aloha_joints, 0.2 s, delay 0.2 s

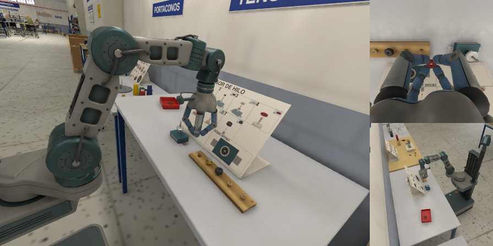R joints 45 -37 16 82 0 81 -46, 570 -174 106, 0 0 -100, 80 61 0, 18, tips 0 -18 156, 18 0 156, 0 19 156, -19 0 156. Torso joints 520. Base. Camera 141 -557 415, 61 66 -44, 77 -63 12
[0.789, -0.648, 0.282, 1.435, 0.005, 1.421, -0.797, 0.11, 0.000, -0.018, 0.156, 0.018, 0.000, 0.156, 0.000, 0.019, 0.156, -0.019, 0.000, 0.156, 0.520, 0.000, 0.000, 0.000]

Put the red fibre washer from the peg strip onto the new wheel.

[0.625, -0.672, 0.254, 1.374, 0.017, 1.513, -0.621, 0.02, 0.000, -0.004, 0.149, -0.002, 0.000, 0.145, 0.000, -0.001, 0.145, 0.001, 0.000, 0.145, 0.520, 0.000, 0.000, 0.000]
